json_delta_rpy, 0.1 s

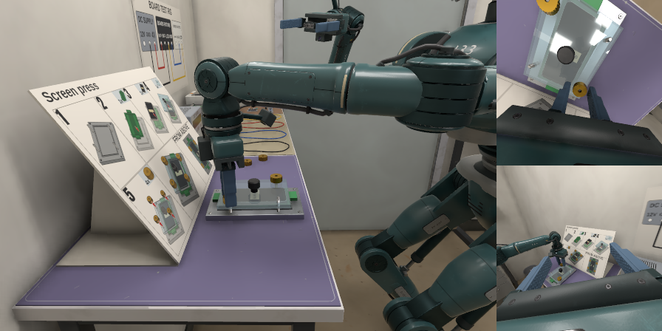R 438 -96 343, 76 65 -7, 65 -75 13, 110. L 608 253 49, -1 -1 -100, -24 97 -1, 33. Base. Camera 543 748 304, 5 -93 -37, -100 -4 -4

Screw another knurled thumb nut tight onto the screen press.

{"left": {"rotation": {"roll": 0.2, "pitch": 0.1, "yaw": 12.8}, "grip": 0.36}}
